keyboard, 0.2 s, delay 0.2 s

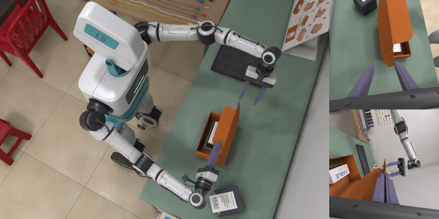R 178 1338 373, 37 0 93, 33 -93 -13, 2. L 336 1341 592, -22 91 -35, -93 -9 35, 60. Base. Camera 2422, -4 93 38, 100 4 0

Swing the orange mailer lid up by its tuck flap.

R> d9 r5 s3 i4 j11 x1
